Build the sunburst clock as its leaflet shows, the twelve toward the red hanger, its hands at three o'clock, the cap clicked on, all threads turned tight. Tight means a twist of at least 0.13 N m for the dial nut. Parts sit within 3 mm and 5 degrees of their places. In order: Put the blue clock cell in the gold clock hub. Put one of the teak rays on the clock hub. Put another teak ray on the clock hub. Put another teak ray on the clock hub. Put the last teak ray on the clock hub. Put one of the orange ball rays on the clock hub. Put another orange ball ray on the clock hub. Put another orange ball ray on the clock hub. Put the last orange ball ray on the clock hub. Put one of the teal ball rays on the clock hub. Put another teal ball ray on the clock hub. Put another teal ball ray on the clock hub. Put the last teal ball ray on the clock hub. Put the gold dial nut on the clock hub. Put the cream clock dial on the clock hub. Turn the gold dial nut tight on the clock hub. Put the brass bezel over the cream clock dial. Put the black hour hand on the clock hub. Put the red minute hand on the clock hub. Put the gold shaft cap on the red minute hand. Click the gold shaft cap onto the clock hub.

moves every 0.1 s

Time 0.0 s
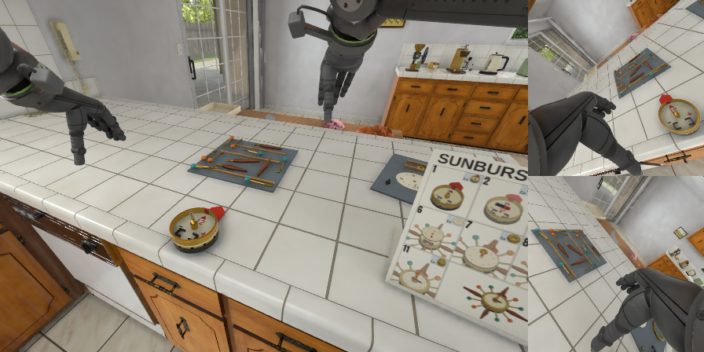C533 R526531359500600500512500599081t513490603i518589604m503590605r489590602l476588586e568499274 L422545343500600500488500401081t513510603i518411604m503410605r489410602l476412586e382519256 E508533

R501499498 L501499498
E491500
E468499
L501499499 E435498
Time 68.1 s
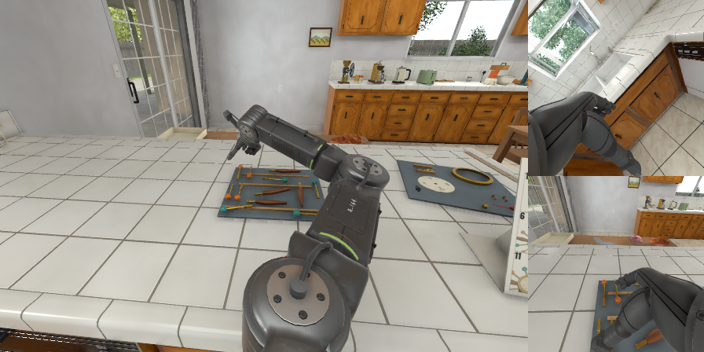C530 R478582423452586517541506591081t513490603i520589604m505590605r492533555l482533550e544559347 L378546163500600500598500479081t513510603i518411604m503410605r489410602l476412586e461520116 E423530

R601569439490480447500e557466452
R585547444489483457500e541464458
R564529455490488468500
R540515471493492480500
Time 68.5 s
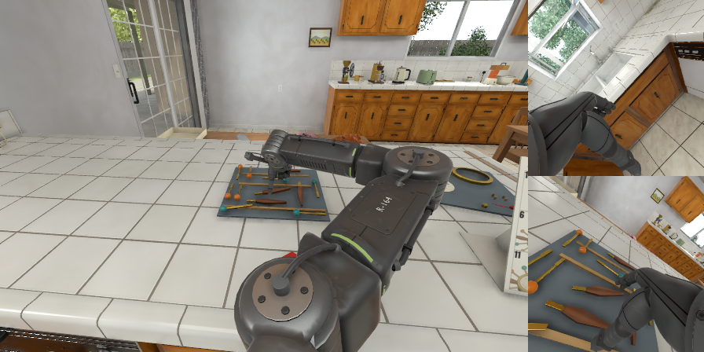C530 R504597408491599504527498596081t513490603i520589604m505590605r492533555l482533550e560548334 L378545163500600500598500479081t513510603i518411604m503410605r489410602l476412586e460519117 E423530

R521507485
hold
hold
R500499499499500499500
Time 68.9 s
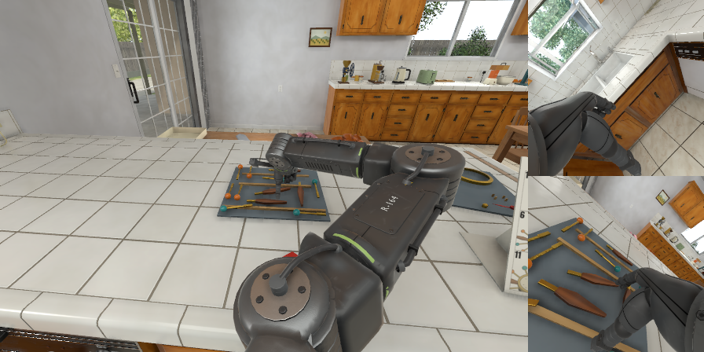C530 R510599404500600501523500597081t513490603i520589604m505590605r492533555l482533550e562546331 L378545163500600500598500479081t513510603i518411604m503410605r489410602l476412586e461519116 E423530

R500499499
hold
hold
Rt499503501i500499500m500499500e498496501
R499499500t499513502i500494501m500493500
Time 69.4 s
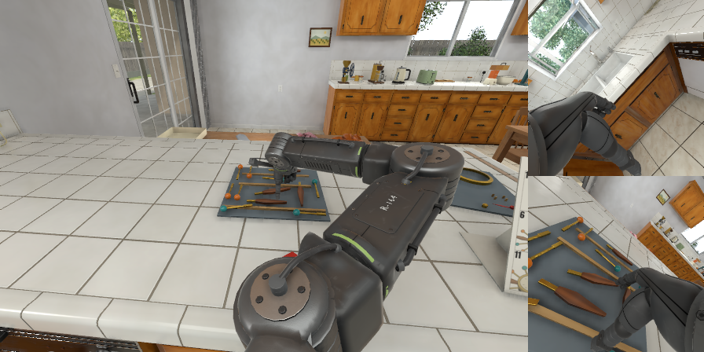C530 R510599404500600500523500597081t513490603i520588605m505590605r492533555l482533550e562545331 L378545163500600500598500479081t513510603i518411604m503410605r489410602l476412586e461519116 E423530

Rt500518502i500488501m500488500e497492501
Ri500490500m500488500
Rt500511500m500488500
Rt500510500i500494499m500488500
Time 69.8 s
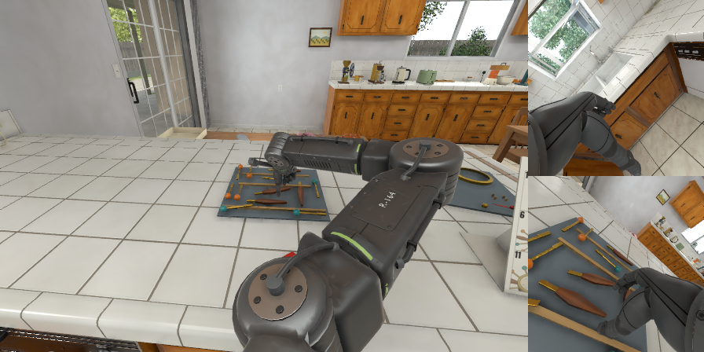C530 R510599404500600500523500597056t513508605i520575606m505576605r492533555l482533550e561544331 L378545163500600500598500479081t513510603i518411604m503410605r489410602l476412586e461519116 E423530

Rt500510500i500490500m500488500
Rt500510500i500489500m500488500
Rt500510500i500489500m500488500
Rt500503500i500488500m500495500
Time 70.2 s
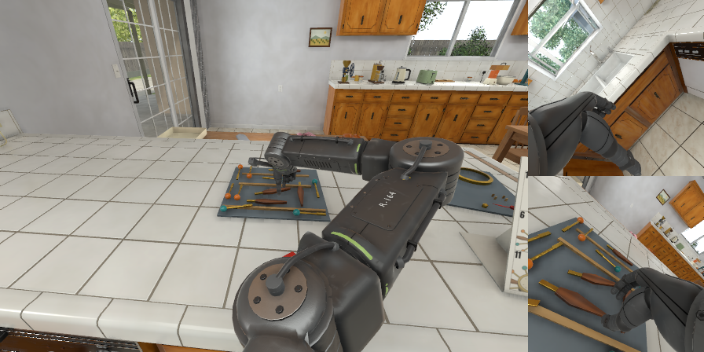C530 R510599404500600500523500597035t513518605i520566606m505563605r492533555l482533550e561543331 L378545163500600500598500479081t513510603i518411604m503410605r489410602l476412586e461519116 E423530

Rt500504500i500494500m500495500
Rt500501500i500499500m500499500
Rt500506498i500499499m500496499l500500499
Rt500501500i500498500m500498500l501500500
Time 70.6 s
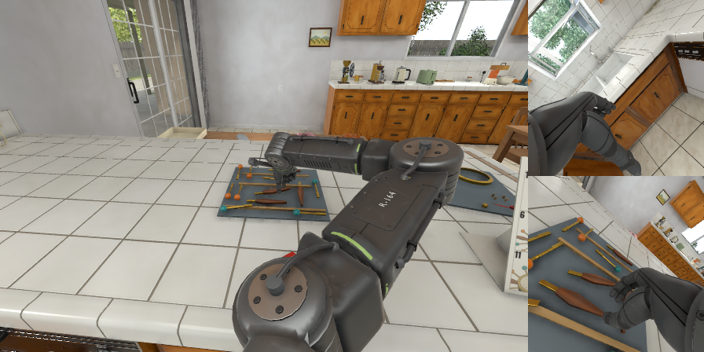C530 R510599404500600500523500597023t513523605i520559606m505557605r492533555l482533550e561543331 L378545163500600500598500479081t513510603i518411604m503410605r489410602l476412586e461519116 E423530

Rt500503499i500496499
R501500500t500506498i500495499m500497499r500501499l500501499
Rt500499500i500499500m500499500r500500501l500501500
R500500500
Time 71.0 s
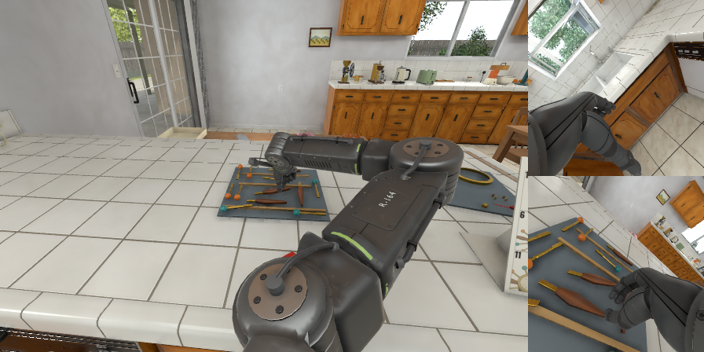C530 R510599404500600500523500597014t513527603i520554605m505554604r492534555l482533549e561543331 L378545163500600500598500479081t513510603i518411604m503410605r489410602l476412586e461519116 E423530

Rm500501501r500500501l500500501
hold
hold
R498508489
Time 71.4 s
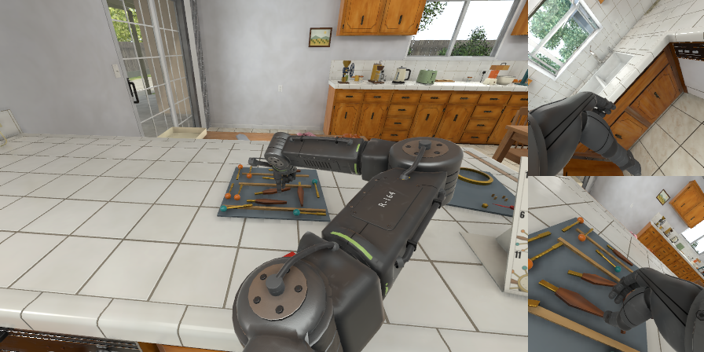C530 R509599404500600500523500597020t513523604i520555605m505555605r492534556l482533550e561543331 L378545163500600500598500479081t513510603i518411604m503410605r489410602l476412586e461519116 E423530

R495517480
R494525475
R495528478
R497527485
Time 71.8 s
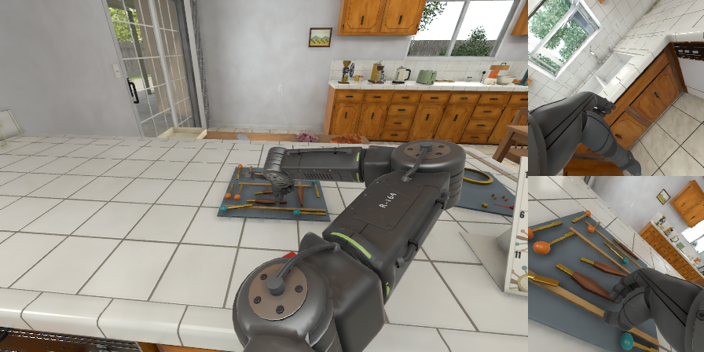C530 R508607397500600500523499597020t513523604i520555605m505555605r492534556l482533550e562544330 L378545163500600500598500479081t513510603i518411604m503410605r489410602l476412586e461519117 E423530

R498524492
R499516497
hold
hold
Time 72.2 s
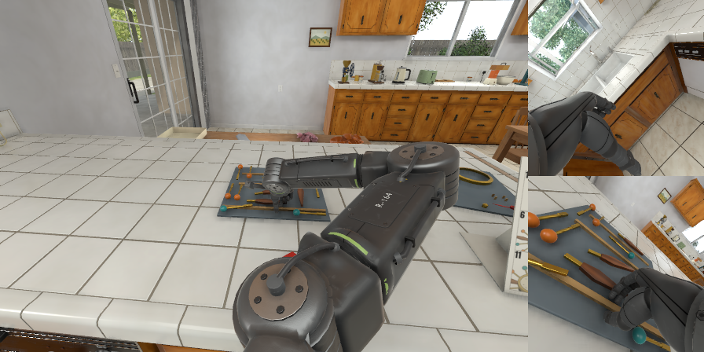C530 R507612396500600500523500597020t513523604i520555605m505555605r492534556l482533550e562545331 L378545163500600500598500479081t513510603i518411604m503410605r489410602l476412586e461519116 E423530

hold
R501500499
hold
R500500498
R500499496
R499499494
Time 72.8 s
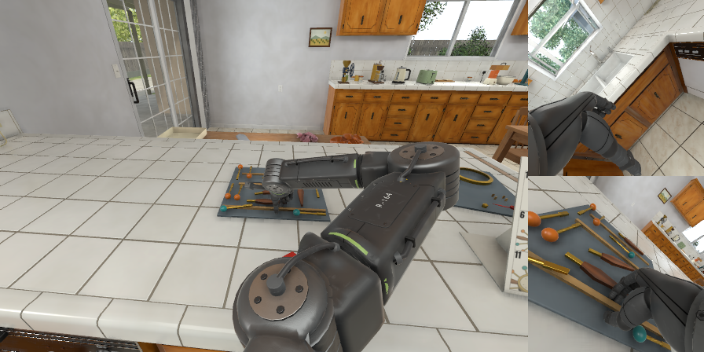C530 R507612395500600500523500597020t513523604i520555605m505556606r492534556l482533550e562545331 L378545163500600500598500479081t513510603i518411604m503410605r489410602l476412586e461519116 E423530

R500499493
R500500492
R500500491m500498499
R500500490
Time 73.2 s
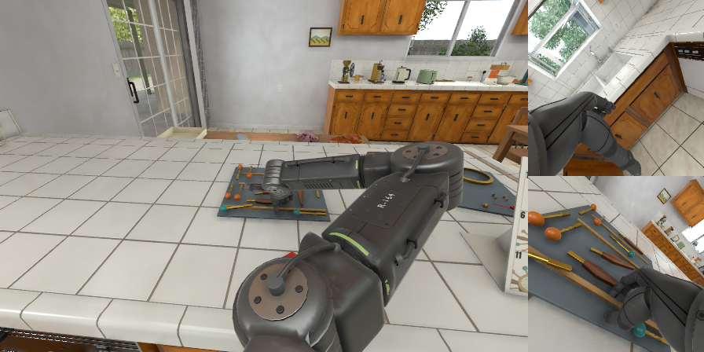C530 R507612393500600500523499597024t513523604i520559606m506561606r492534556l482533550e562545330 L378545163500600500598500479081t513510603i518411604m503410605r489410602l476412586e461519116 E423530

R500500489m499494498
R500500489i500495499m499491498
R500500489i500494498m499490497
R500500490i500495498m499490497
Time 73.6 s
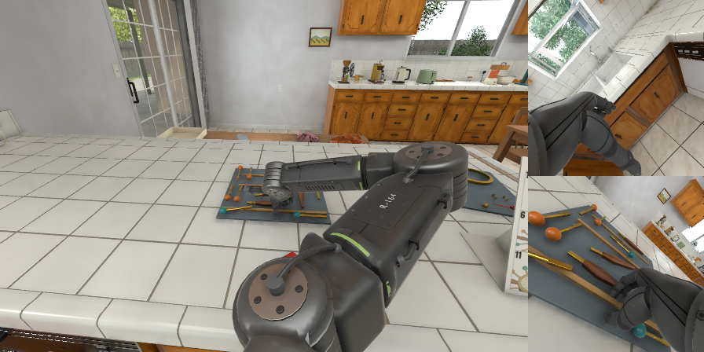C530 R507612390500600500523500597023t513523604i520557605m505559606r492534556l482533550e563544329 L378545163500600500598500479081t513510603i518411604m503410605r489410602l476412586e460519116 E423530

R500500490i499495499
R499499490m500491497
R500499489i499499500m500495498e501494497
R500499489t501505499m500496499r500500499l500500499e499491498
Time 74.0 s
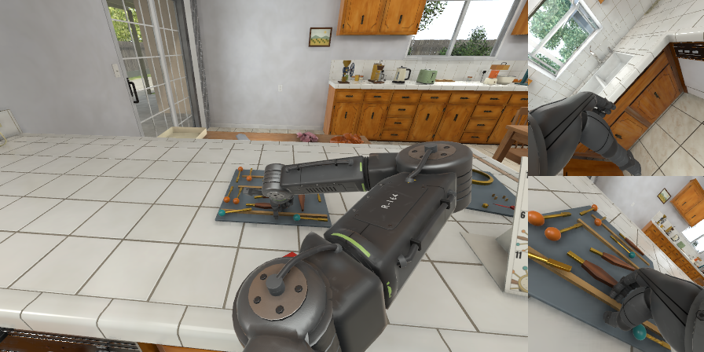C530 R507612388500600500523500597021t513523604i520555605m505557605r492534556l482533550e564544328 L378545163500600500598500479081t513510603i518411604m503410605r489410602l476412586e461519116 E423530

R500499489t501509498i499497499m500495498r500500497l500500498e499490498
R499499490t501510497l501500498e500494498
R499500490t499497501i500499500m500497500r500500501l501500501e500496498
R499500490499500501500t499493502r500500502l500500501
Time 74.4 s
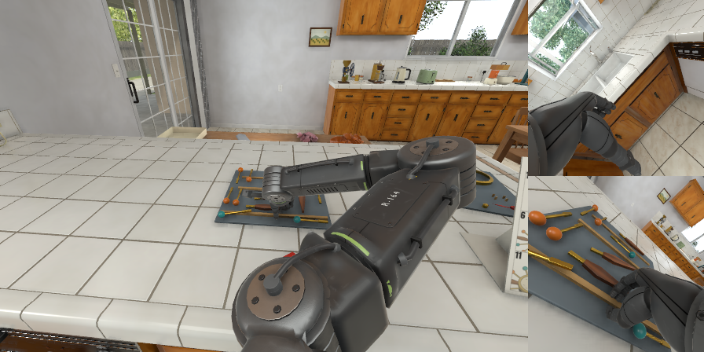C530 R507612385500600500523500597017t513529603i520557605m506559606r492534554l482533549e564541327 L378545163500600500598500479081t513510603i518411604m503410605r489410602l476412586e460519116 E423530

Rm499496499
Ri500497500m499494499l500500501
Ri500494499m499491498
Rm499490498
Ri499493499m499489497
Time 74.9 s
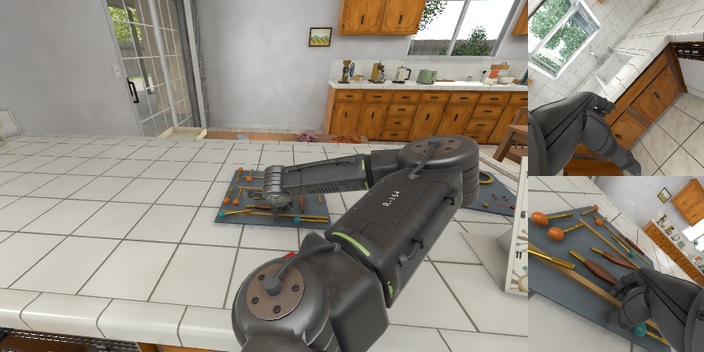C530 R507612385500600500523500597025t512523605i521559606m506561606r492534555l482533550e564541327 L378545163500600500598500479081t513510603i518411604m503410605r489410602l476412586e461519116 E423530

Ri499492499m499488497
Rm499487497
Ri499492498m499488496
Rm499488496
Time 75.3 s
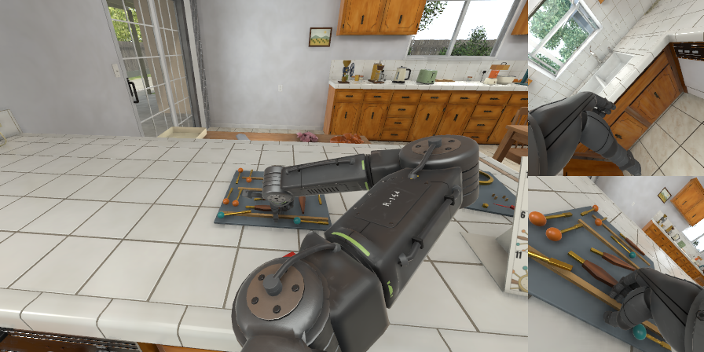C530 R507612385500600500523500597020t512523605i520555605m505556606r492534555l482533550e564541327 L378545163500600500598500479081t513510603i518411604m503410605r489410602l476412586e460519116 E423530

hold
hold
R501488500t500496500i500501499m500495497
R501477505t501490500i500507500m501501498
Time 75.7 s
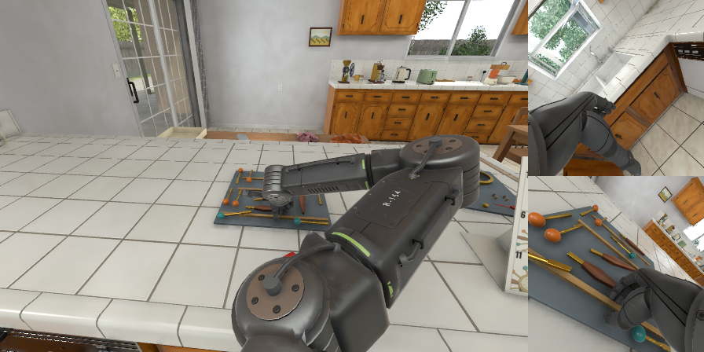C530 R507611385500600499523501597020t512521605i520553604m505553604r492534555l482533550e564541327 L378545163500600500598500479081t513510603i518411604m503410605r489410602l476412586e461519116 E423530

R504467518501501501500t500491500i500509500m501503498
R508466535501502502500t500495500i500509501m501509502
R512475553501502503500m500508502
R514485567501502505500m500506502
